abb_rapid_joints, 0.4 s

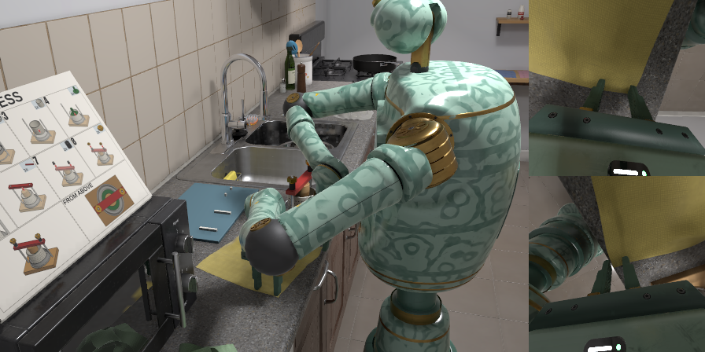R joints 83 15 -119 128 84 -93 78, 251 -59 19, 12 -3 -99, 94 -32 12, 20. L joints 70 39 -97 116 92 -94 1, 354 144 13, 1 0 -100, -95 31 -1, 42. Torso joints 429. Base. Camera 128 1126 726, 20 -90 -39, -98 -21 -4
T_ROB_R: MoveAbsJ [82.6,15.1,-118.8,128.2,84.2,-93.3,78.1], vmax, fine, tool0;
T_ROB_R: g_MoveTo 20.3;
T_ROB_L: MoveAbsJ [70.3,39.0,-97.3,115.8,91.8,-94.4,1.1], vmax, fine, tool0;
T_ROB_L: g_MoveTo 41.7;
Set_torso [428.9];
Set_base [0.0,0.0,0.0];

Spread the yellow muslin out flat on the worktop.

T_ROB_R: MoveAbsJ [86.7,17.4,-114.0,127.4,92.7,-90.2,63.1], vmax, fine, tool0;
T_ROB_R: g_MoveTo 26.4;
T_ROB_L: MoveAbsJ [70.0,39.0,-97.4,115.7,91.3,-94.3,1.0], vmax, fine, tool0;
T_ROB_L: g_MoveTo 41.9;
Set_base [0.0,-0.1,0.0];
